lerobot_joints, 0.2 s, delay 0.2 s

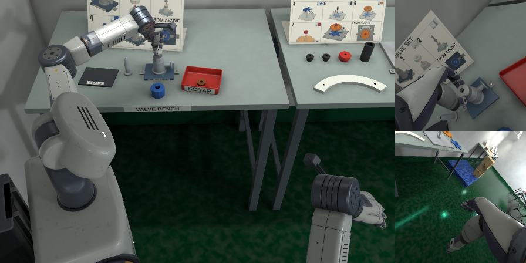R joints 86 42 -55 98 -118 98 -135, 607 -213 237, 0 0 -100, 100 0 0, 96, tips 15 -12 123, 21 106 124, 4 106 125, -13 107 122, -28 104 102. L joints 70 94 -63 80 63 -71 49, 438 743 120, 0 0 -100, -50 -86 0, 27, tips 15 -26 124, 23 -68 125, 6 -68 125, -10 -43 56, -22 -42 51. Torso joints 618. Base. Camera 117 -511 1046, 25 63 -74, 93 -36 0
{"right_j1.pos": 86.1, "right_j2.pos": 42.0, "right_j3.pos": -55.5, "right_j4.pos": 98.2, "right_j5.pos": -118.4, "right_j6.pos": 97.8, "right_j7.pos": -135.0, "right_grip.pos": 100, "right_thumb_x.pos": 14.9, "right_thumb_y.pos": -12.0, "right_thumb_z.pos": 123.1, "right_index_x.pos": 21.1, "right_index_y.pos": 105.6, "right_index_z.pos": 124.2, "right_middle_x.pos": 3.9, "right_middle_y.pos": 106.3, "right_middle_z.pos": 125.3, "right_ring_x.pos": -12.5, "right_ring_y.pos": 106.7, "right_ring_z.pos": 121.6, "right_little_x.pos": -28.1, "right_little_y.pos": 104.4, "right_little_z.pos": 102.2, "left_j1.pos": 69.6, "left_j2.pos": 93.8, "left_j3.pos": -63.2, "left_j4.pos": 79.9, "left_j5.pos": 62.7, "left_j6.pos": -71.1, "left_j7.pos": 49.3, "left_grip.pos": 28, "left_thumb_x.pos": 14.7, "left_thumb_y.pos": -26.3, "left_thumb_z.pos": 124.2, "left_index_x.pos": 23.4, "left_index_y.pos": -68.4, "left_index_z.pos": 125.1, "left_middle_x.pos": 5.9, "left_middle_y.pos": -68.5, "left_middle_z.pos": 125.2, "left_ring_x.pos": -10.0, "left_ring_y.pos": -42.5, "left_ring_z.pos": 56.0, "left_little_x.pos": -21.9, "left_little_y.pos": -41.7, "left_little_z.pos": 51.0, "t1.pos": 618.0, "forward.pos": 0.0, "left.pos": 0.0, "turn_left.pos": 0.0}

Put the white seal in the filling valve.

{"right_j1.pos": 86.1, "right_j2.pos": 42.1, "right_j3.pos": -55.5, "right_j4.pos": 98.2, "right_j5.pos": -118.4, "right_j6.pos": 97.8, "right_j7.pos": -135.0, "right_grip.pos": 100, "right_thumb_x.pos": 14.9, "right_thumb_y.pos": -12.0, "right_thumb_z.pos": 123.1, "right_index_x.pos": 21.1, "right_index_y.pos": 105.6, "right_index_z.pos": 124.3, "right_middle_x.pos": 3.9, "right_middle_y.pos": 106.3, "right_middle_z.pos": 125.3, "right_ring_x.pos": -12.6, "right_ring_y.pos": 106.7, "right_ring_z.pos": 121.6, "right_little_x.pos": -28.2, "right_little_y.pos": 104.3, "right_little_z.pos": 102.2, "left_j1.pos": 68.8, "left_j2.pos": 94.2, "left_j3.pos": -64.1, "left_j4.pos": 80.1, "left_j5.pos": 63.0, "left_j6.pos": -69.6, "left_j7.pos": 50.0, "left_grip.pos": 13, "left_thumb_x.pos": 15.8, "left_thumb_y.pos": -36.7, "left_thumb_z.pos": 122.1, "left_index_x.pos": 22.8, "left_index_y.pos": -62.5, "left_index_z.pos": 124.4, "left_middle_x.pos": 6.4, "left_middle_y.pos": -63.6, "left_middle_z.pos": 124.2, "left_ring_x.pos": -10.5, "left_ring_y.pos": -42.0, "left_ring_z.pos": 56.4, "left_little_x.pos": -21.5, "left_little_y.pos": -41.8, "left_little_z.pos": 51.2, "t1.pos": 618.0, "forward.pos": 0.0, "left.pos": 0.0, "turn_left.pos": 0.0}
